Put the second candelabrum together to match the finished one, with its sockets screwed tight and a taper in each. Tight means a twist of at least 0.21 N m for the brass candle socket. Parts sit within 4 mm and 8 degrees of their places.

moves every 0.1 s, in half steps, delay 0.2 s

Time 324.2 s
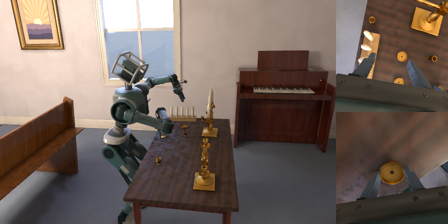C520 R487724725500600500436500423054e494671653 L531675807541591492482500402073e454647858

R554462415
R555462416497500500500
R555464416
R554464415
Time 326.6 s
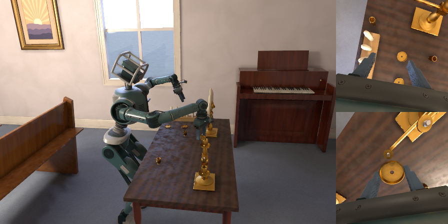C520 R549681626501600500436500423054e477643614 L531675807541591492482500402073e454647858

hold
R507502496
R516506490
R526510483
R531514478
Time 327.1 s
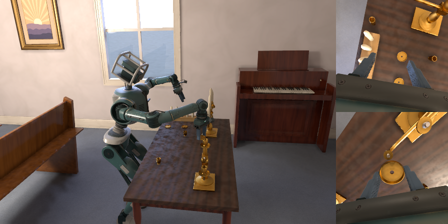C520 R550681625501600500436500424054e478643616 L531675807541591492482500402073e454647858

R524516482
R513514490
R504508496
hold
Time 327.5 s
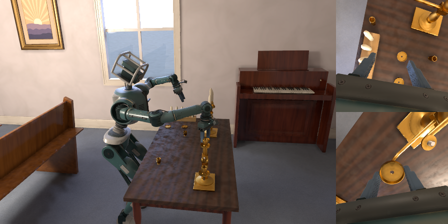C520 R555685621501600500435500424054e481643620 L531675807541591492482500402073e454647858

hold
hold
R500502500
R500506500
R500508500
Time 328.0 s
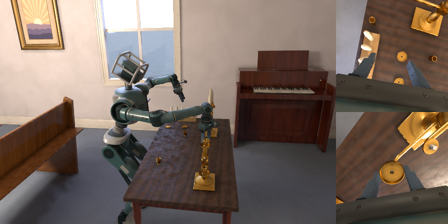C520 R555685621501600499436500424054e481644620 L531675807541591492482500402073e454647858

R500510500
R500510500501500501500
R500510500
R500506500
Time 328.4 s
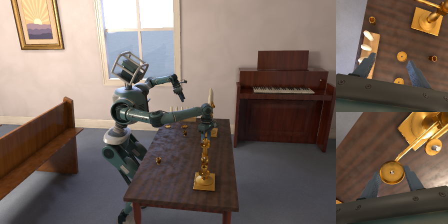C520 R555687621500600500435500424054e482645620 L531675807541591492482500402073e454647858

hold
hold
R500504500500500500519 L510506504501496501474
L525512512501494504500
L546520522501490510500
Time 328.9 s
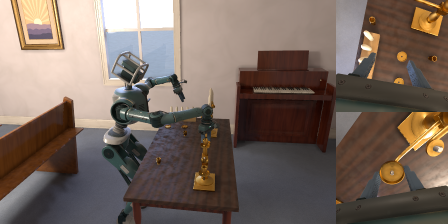C520 R555688621500600500436500424060e481645620 L532675807541591493483500401073e455647858

R499498501 L563528531501484513500
R490492507499496499500 L576534535503480514500e568506481
R477486514496492496500 L583536537503478517500
R452484505492488491500 L581536538501478516500
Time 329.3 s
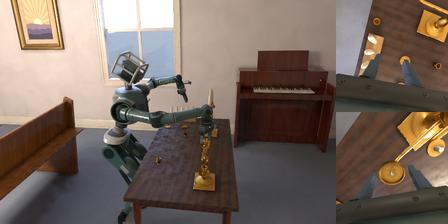C520 R555688622501600500437500423073e480645618 L545681813533594498494500400047e467648855

R427486493490482487500 L581538538501480516500
R407484484490476484500 L579542535500478517500
R400482480492474483500 L576550532500476517500e573500454
R397482480492476483500 L566564531498476518500
